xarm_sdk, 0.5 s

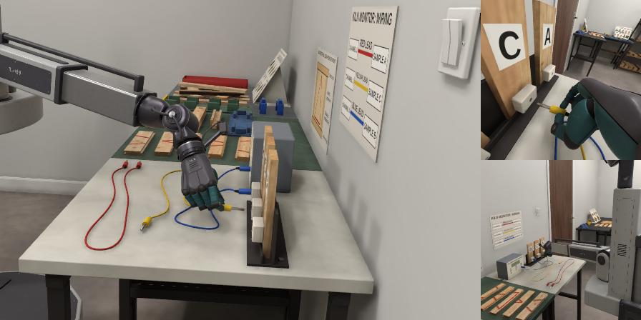R 825 -304 40, 46 7 -88, 18 -98 1, 0, tips 18 35 105, 19 58 105, 7 32 71, -8 29 64, -17 31 57. Base. Camera 1018 -1349 467, -15 95 -28, 98 17 6
arm.set_servo_cartesian([825.4, -304.5, 40.1, 179.5, -27.8, 10.3])
arm.set_gripper_position(0)
arm.move_thumb(18.0, 35.0, 104.9)
arm.move_index(18.9, 58.2, 104.6)
arm.move_middle(6.8, 32.3, 70.8)
arm.move_ring(-8.0, 29.2, 64.5)
arm.move_little(-17.2, 31.1, 57.1)
base.move(0.0, 0.0, 0.0)

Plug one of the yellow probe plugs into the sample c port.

arm.set_servo_cartesian([833.8, -302.6, 41.3, 179.8, -29.0, 8.3])
arm.set_gripper_position(4)
arm.move_thumb(17.9, 38.2, 102.7)
arm.move_index(19.8, 51.9, 101.4)
arm.move_middle(6.7, 33.1, 73.1)
arm.move_ring(-8.6, 29.7, 64.1)
arm.move_little(-16.3, 31.1, 59.8)
